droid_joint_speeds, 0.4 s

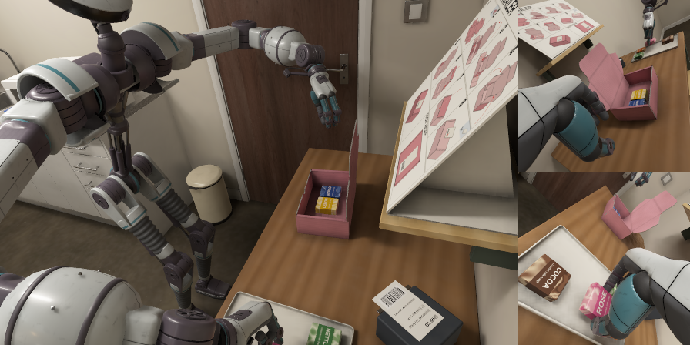R joints 98 69 -94 83 126 -51 -96, 729 -462 905, 31 -2 -95, 8 100 1, 34, tips 21 19 153, 22 90 155, 9 56 79. L joints 84 77 -70 114 100 -37 -24, 657 295 1024, 17 -19 -97, -61 75 -25, 36, tips 21 -30 153, 30 -87 155, 5 -86 154. Torso joints 492. Base. Camera 937 -716 1576, -42 70 -58, 90 40 -16

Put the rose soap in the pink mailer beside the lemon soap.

[0.26, 0.00, -0.30, 0.59, -0.81, 0.69, 1.48, 0.84, 0.000, 0.000, 0.000, 0.000, 0.000, 0.000, 0.000, 0.000, 0.000, 0.00, -0.01, 0.00, 0.00, -0.01, 0.00, 0.01, 0.70, 0.000, 0.000, 0.000, 0.000, 0.000, 0.000, 0.000, 0.000, 0.000, 0.000, 0.000, 0.000, 0.000]
